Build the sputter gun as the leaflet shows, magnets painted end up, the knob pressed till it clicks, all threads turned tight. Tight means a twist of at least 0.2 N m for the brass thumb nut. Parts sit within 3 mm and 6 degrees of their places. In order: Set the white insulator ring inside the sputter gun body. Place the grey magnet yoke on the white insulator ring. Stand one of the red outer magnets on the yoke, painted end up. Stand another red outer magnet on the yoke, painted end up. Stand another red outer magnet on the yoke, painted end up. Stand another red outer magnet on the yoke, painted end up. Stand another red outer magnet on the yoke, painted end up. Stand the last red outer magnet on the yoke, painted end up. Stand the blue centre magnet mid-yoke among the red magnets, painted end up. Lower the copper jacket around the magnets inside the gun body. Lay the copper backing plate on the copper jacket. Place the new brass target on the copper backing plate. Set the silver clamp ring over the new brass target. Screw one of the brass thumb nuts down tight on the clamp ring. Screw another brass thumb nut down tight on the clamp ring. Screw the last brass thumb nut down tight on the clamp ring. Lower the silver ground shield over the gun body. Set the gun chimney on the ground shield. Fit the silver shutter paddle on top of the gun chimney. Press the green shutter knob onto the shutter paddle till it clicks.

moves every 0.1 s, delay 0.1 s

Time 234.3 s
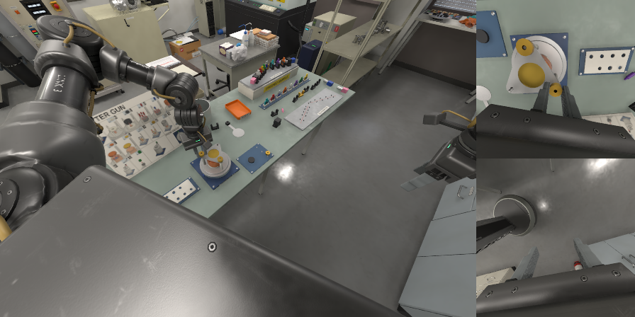C556 R615596298500600500580500561069e640509244 L460642350500600499412499453023e408542349

L501501500500462500500
L501501500500451500500e499502500
L500500500500446500500
L500500500500446500500
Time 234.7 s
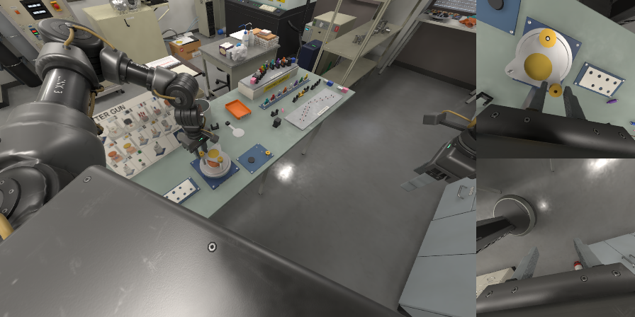C556 R615596298500600500580500561069e640509244 L460642350500600499439499421032e407543349

L500500499500445500500
L499500499500444501500e500502500
L500500500500445501500
L501500500500445500500e500500500
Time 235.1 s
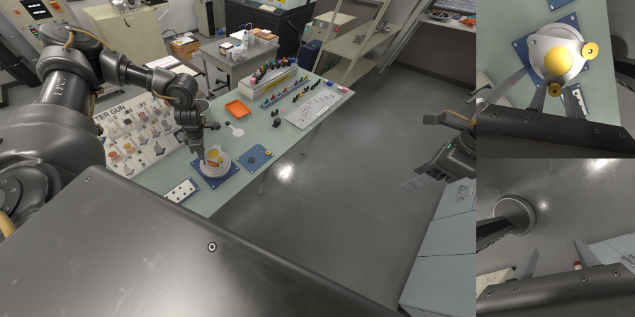C556 R615596298500600500580500561069e640509244 L460642349500600499523499403032e407544349

L501499500500445500500
L499500500500445500500
L499500500500445501500
L500500500500446501500e501500501
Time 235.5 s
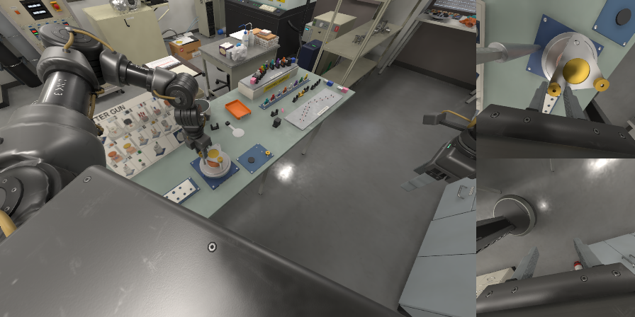C556 R615597298500600500580500561069e639509244 L460642350500600499586499449032e406545349

L500500500500445500500
L500500500500445500500
L500500499500445501500
L500500499500445501500e500502500
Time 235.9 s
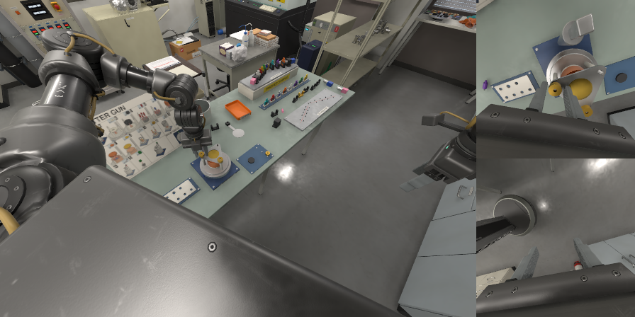C556 R615597298500600500580500561069e640510245 L460643350500600499597500526032e405547349

L500500500500446500500
L500499500500446500500e499500500
L500499500500445500500
L500501500500445501500
